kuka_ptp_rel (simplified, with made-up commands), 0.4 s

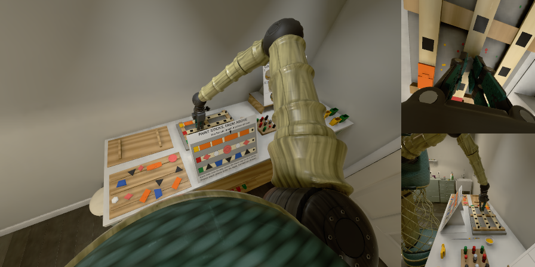R joints 112 36 25 95 -68 -40 -48, 751 -348 66, 0 0 -100, -100 8 0, 14. Torso joints 825. Base. Head -27 50. Camera 118 -35 819, 58 -29 -76, -45 -89 0

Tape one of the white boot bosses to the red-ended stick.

PTP_REL {A1 2.88, A2 -0.81, A3 0.53, A4 2.91, A5 -0.26, A6 -1.44, A7 2.86}
SET_torso({t1 -1.0})
